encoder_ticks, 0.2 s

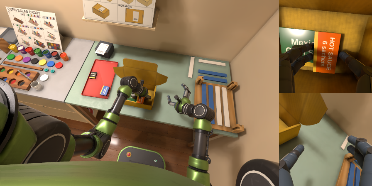R joints 2 -16 117 40 -78 13, 515 -124 166, 87 27 -42, 48 -65 59, 95, tips 0 -56 146, 12 55 147, -12 56 147. L joints -10 2 91 37 -81 94, 498 91 29, 13 4 -99, 0 -100 -4, 58, tips 0 39 145, 12 -38 147, -12 -34 146. Torso joints 755. Base. Camera 94 12 891, 45 10 -89, 21 -98 0
2066,1862,3377,2504,1159,2194,95,0,-56,146,12,55,147,-12,56,147,1936,2069,3085,2464,1131,3123,58,0,39,145,12,-38,147,-12,-34,146,755,0,0,2048

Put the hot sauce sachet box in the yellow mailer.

2066,1863,3377,2504,1158,2195,95,0,-57,146,12,56,147,-12,56,147,1939,2067,3099,2466,1119,3127,65,0,40,146,12,-39,147,-12,-46,148,754,0,0,2048
